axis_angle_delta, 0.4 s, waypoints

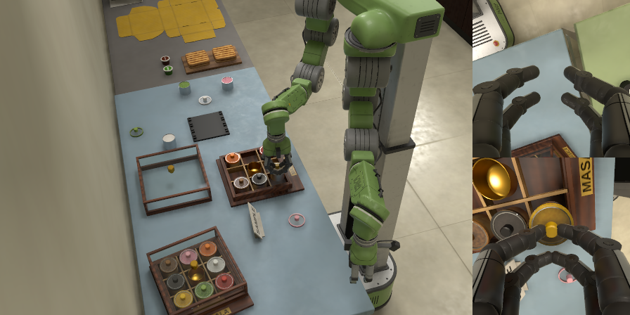R 299 66 104, -2 0 -100, -98 18 2, 9, tips 18 -12 145, 18 13 146, -18 5 143, -18 -4 143. L 219 559 157, 0 0 -100, 35 94 0, 28, tips 19 22 147, 18 -22 147, -18 -21 147, -18 21 147. Base. Camera 664 1275 1408, -13 -70 -70, -97 24 -7

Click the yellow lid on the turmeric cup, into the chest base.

right position: 0.0 0.0 -2.9; rotation: 0.68 -0.72 -0.12 0.3; gripper: 0.0; thumb: 0.0 2.2 -1.1; index: 0.0 -3.4 -2.0; middle: 0.0 -2.6 -1.6; ring: 0.0 2.6 -1.6
left position: 0.0 0.0 0.0; gripper: 2.7; index: 0.0 0.0 0.0; middle: 0.0 0.0 0.0; ring: 0.0 0.0 0.0
base: 0.0 0.0 0.0
